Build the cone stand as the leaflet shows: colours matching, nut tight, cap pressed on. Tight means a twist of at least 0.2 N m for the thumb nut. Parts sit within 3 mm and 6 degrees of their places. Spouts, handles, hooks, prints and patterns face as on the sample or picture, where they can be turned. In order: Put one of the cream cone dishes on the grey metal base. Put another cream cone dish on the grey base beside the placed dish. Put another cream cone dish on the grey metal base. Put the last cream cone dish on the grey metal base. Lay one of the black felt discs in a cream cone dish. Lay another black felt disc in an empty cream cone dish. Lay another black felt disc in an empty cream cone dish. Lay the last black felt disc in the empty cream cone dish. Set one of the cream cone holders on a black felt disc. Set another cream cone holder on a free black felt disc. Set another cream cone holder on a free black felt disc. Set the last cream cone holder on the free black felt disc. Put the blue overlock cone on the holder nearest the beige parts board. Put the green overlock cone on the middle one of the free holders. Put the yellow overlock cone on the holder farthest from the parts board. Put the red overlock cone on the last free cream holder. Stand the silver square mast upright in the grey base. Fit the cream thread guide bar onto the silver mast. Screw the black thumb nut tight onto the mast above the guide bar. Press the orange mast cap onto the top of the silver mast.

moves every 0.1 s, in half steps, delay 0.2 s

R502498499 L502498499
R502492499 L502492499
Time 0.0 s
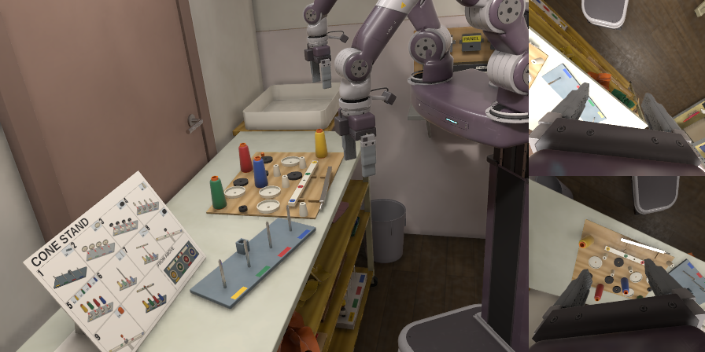C525 R534617671500600500524500403094e581515646 L540626514501600500524500403094e591522526

R502478499e500482500 L502480499e500482500
R502464499e500464500 L502466499e498466499
R504460499e498458501 L504460499e496458499
R504468499e498466501 L504468499e498466499
R502482499e498482501 L502482501
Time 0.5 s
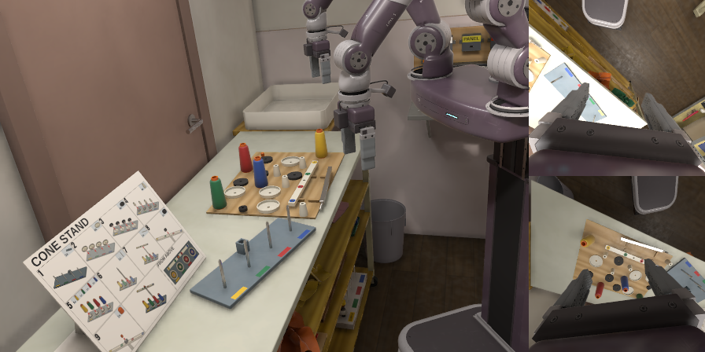C525 R534612671500600500524500403094e582512646 L540621514501600500524500403094e591518526

hold
hold
hold
hold
hold
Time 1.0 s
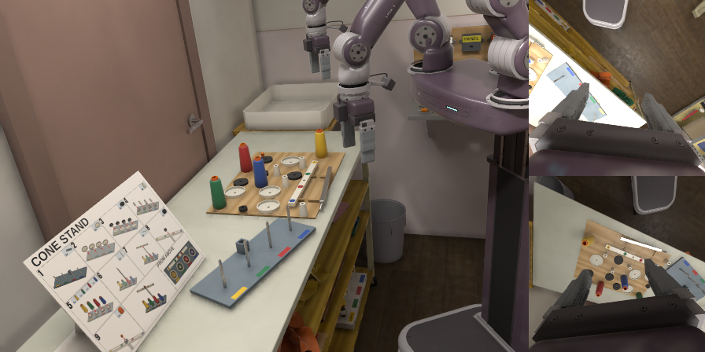C525 R534609671500600500524500403094e581507646 L540618514501600500524500403094e591514526

B502499505
B505498515
B509496527
L499500498 B512494539
B516493549
B519492558
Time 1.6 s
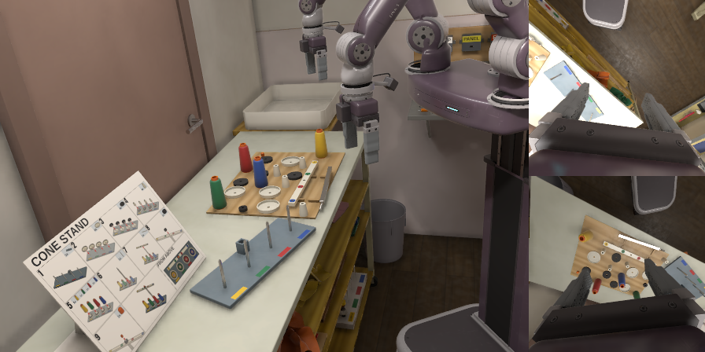C525 R529609667500600500528500404094e577507644 L541618511501600500528500404094e591514525

B521491566
B523491572
B525491577
B526490579
B526489580
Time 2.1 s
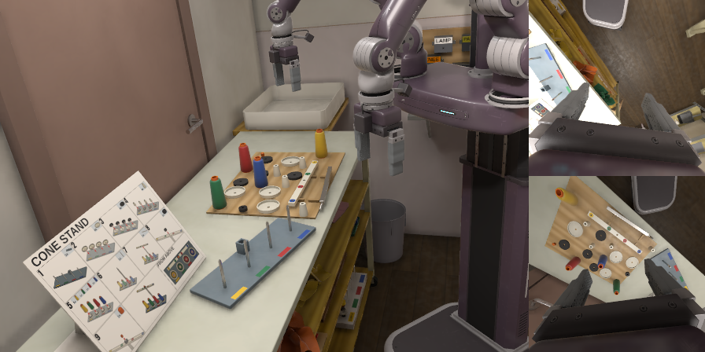C525 R503609642500600500549500413094e554507630 L549618492501600500549500413094e595514517

B525490578
B524490575
B523491570
B521492564
B518493555
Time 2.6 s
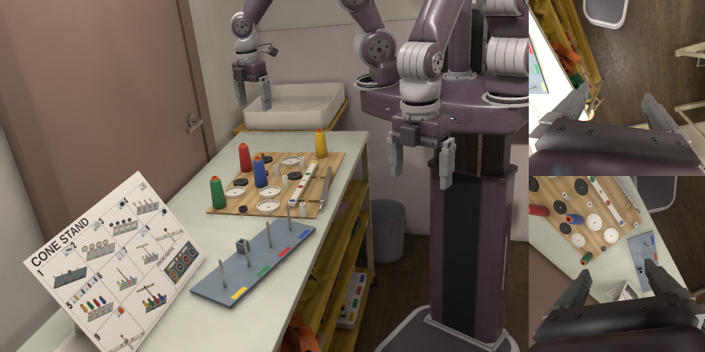C525 R478609601500600500572500430094e531507605 L565618471501600501572500430094e602514508

B514493546
B511495535
B508497524
B504498512
hold
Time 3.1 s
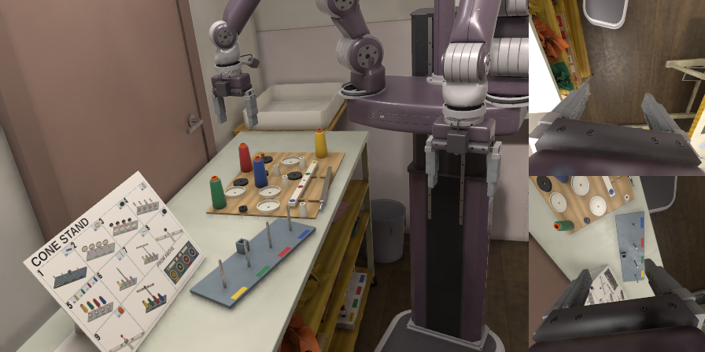C525 R469609571500600500584500445094e520507585 L579618459501600501584500445094e609514503

hold
hold
hold
hold
R506514514502498499490
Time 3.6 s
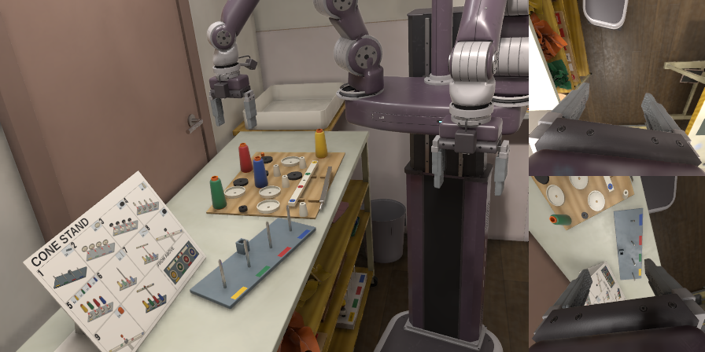C525 R468609568500600500585500447094e519507582 L581618459501600501585500447094e609514503

R509530534505494497500
R513550558510490495500
R515564573512488493500
R518574582514486494500
R518576584516484494500
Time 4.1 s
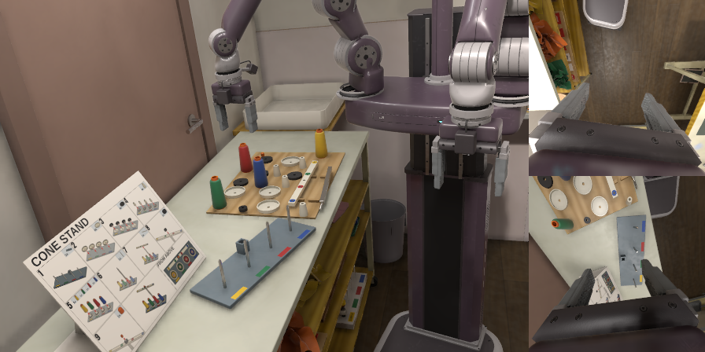C525 R469616574502600504587500451084e516509583 L581618458501600501585500447094e609514502

R518578584517484492500
R518578582516486494500
R520578585518486495500
R520576585518484495500
R518576584518484497500
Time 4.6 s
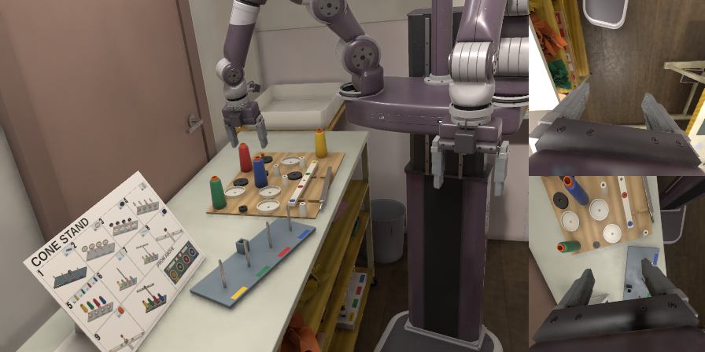C525 R473637596508598518593499462084e502519588 L581618459501600501585500447094e609514502

R516576584518484497500
R516576584518484497500
R516576584519484499500
R516576584519486499500
R514576581519486499500
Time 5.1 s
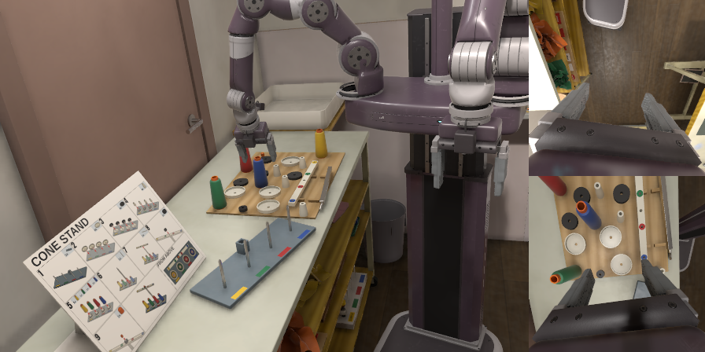C525 R477658618510594533597499476084e491537598 L581618459501600501585500447094e609514502

R513576577517486499500
R510574565515486500500
R507562541
R505546520506496502500
R502524507
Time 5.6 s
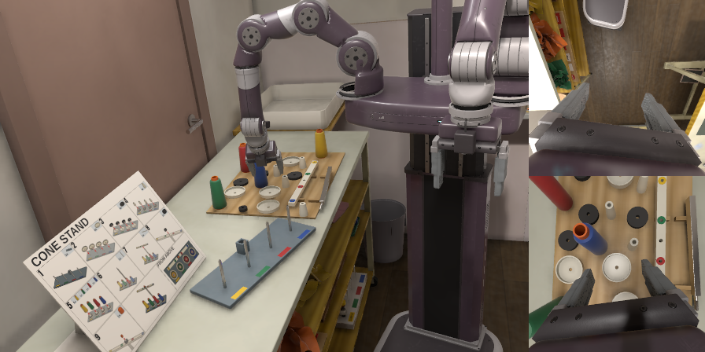C525 R480679639507588547599499488084e488560608 L581618459501600501585500447094e609514502

hold
hold
R502498501
hold
hold
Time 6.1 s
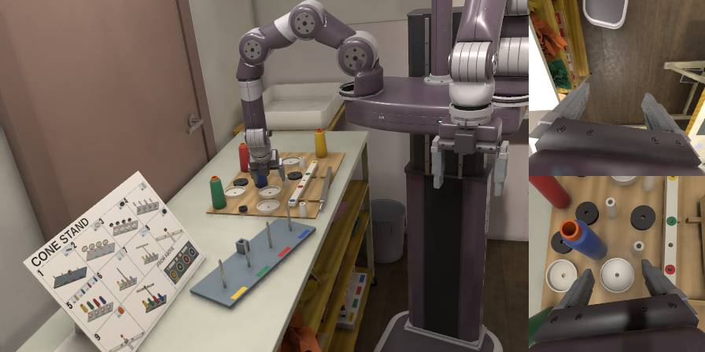C525 R480685641506587550599500490084e488567610 L581618459501600501585500447094e609514502

hold
hold
R504496501
hold
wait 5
R499512502
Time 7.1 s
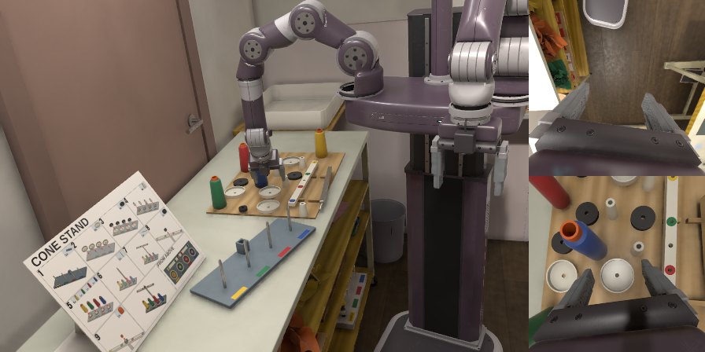C525 R480685641506587550599500490084e488567610 L581618459501600501585500447094e609514502

R497528503
R497536503
R497536503
R499530502
R502522501499500502500
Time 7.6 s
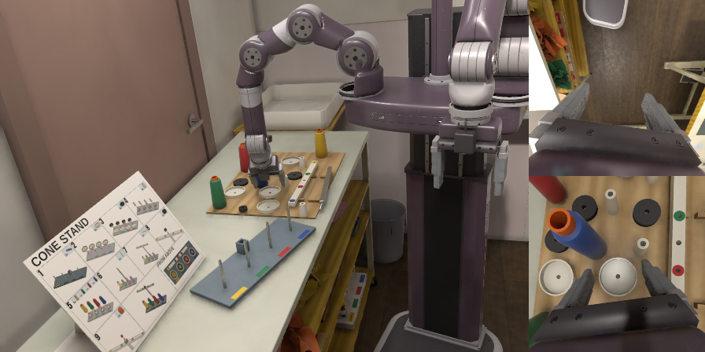C525 R480691642506586550599499490084e487572610 L581618459501600501585500447094e609514502

R502512499
hold
hold
R502498501500500500497
hold
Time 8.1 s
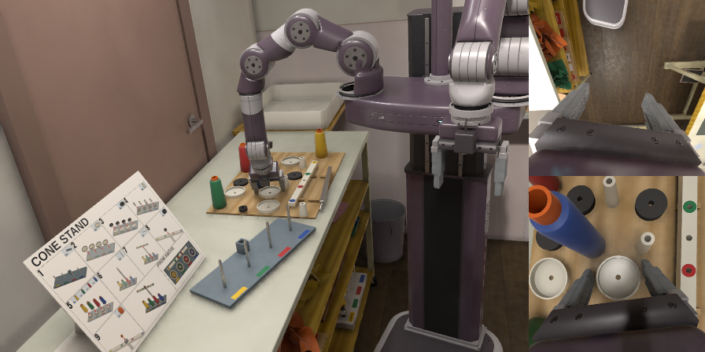C525 R479696642505587550599500490084e487578610 L581618459501600501585500447094e609514502

R504498501500500500497
hold
R502498501500500500497
hold
R502498501500500500497
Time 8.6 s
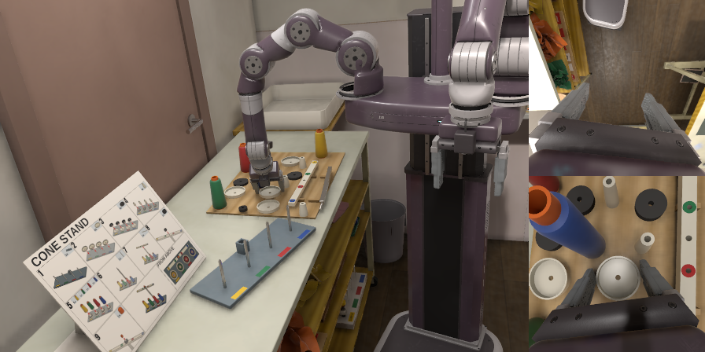C525 R479696642505587550599500489075e487578610 L581618459501600501585500447094e609514502

hold
R502498501499500502497
hold
hold
hold
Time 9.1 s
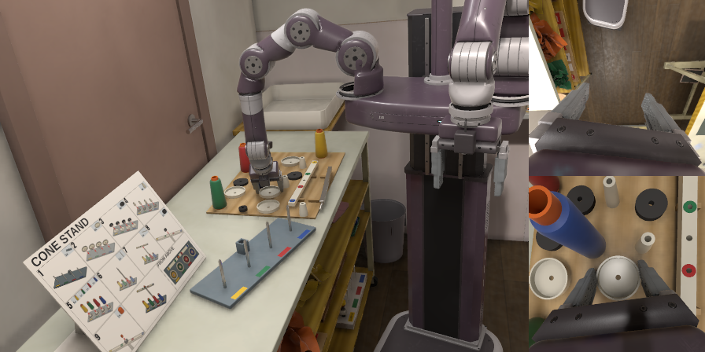C525 R479696642505587550599500490073e487578610 L581618459501600501585500447094e609514502

R502476501
R502452501
R500424500
R499406496500498500500
R486404477501492498500
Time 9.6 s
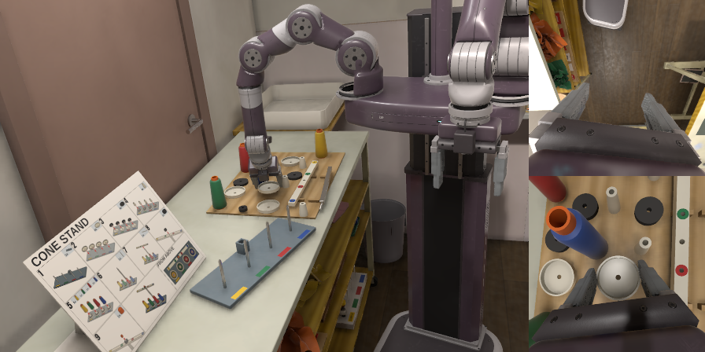C525 R479689642505587550599500490073e487573610 L581618459501600501585500447094e609514502

R469418456501488498500
R451450430500482500500
R444480413500476500500
R447496402500474500500
R453498395500474500500
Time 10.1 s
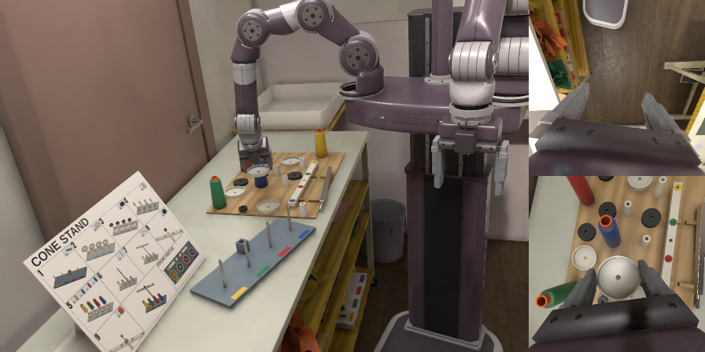C525 R471670630499587550600501501073e488553602 L581618459501600501585500447094e609514502

R460496393500474500500
R467496391500472500500
R471496390498472499500
R474498388498474499500
R479498386499474502500
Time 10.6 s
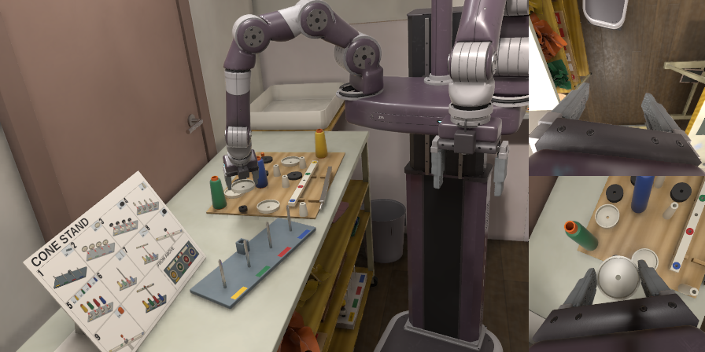C525 R460670602488586549597500525073e487554580 L581618459501600501585500447094e609514502

R483496385499472502500
R485496385498474499500
R487496386498474499500
R487496384498474499500
R487498384498474499500
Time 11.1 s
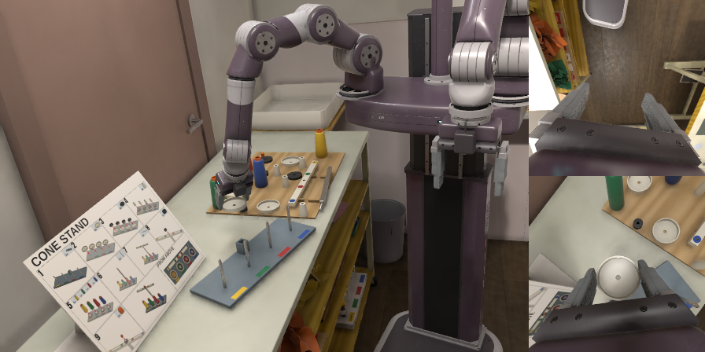C525 R454669572477586545588500547073e491555560 L581618459501600501585500447094e609514503

R489498385500474500500
R489496385499472502500
R490496383498472501500
R489496385498474499500
R488498388498476499500
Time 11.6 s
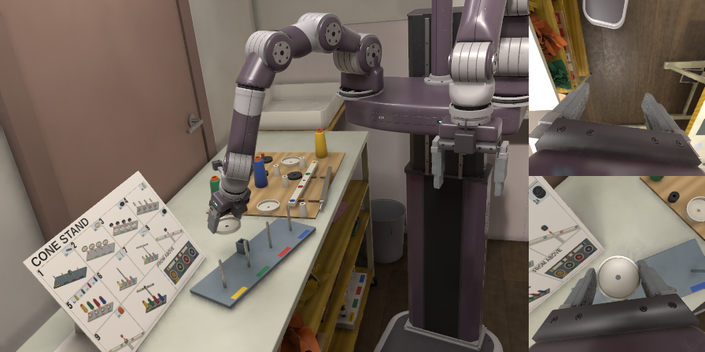C525 R451669541467586538575500567073e497559544 L581618459501600501585500447094e609514503

R490498397498476501500
R492496419499480502500
R496496443500486500500
R498498470
hold
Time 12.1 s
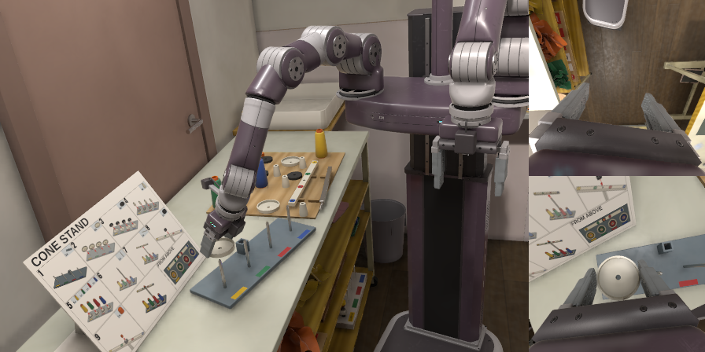C525 R449668516460586531560499580073e503567534 L581618458501600501585500447094e609514503

hold
hold
hold
hold
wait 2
R500508500
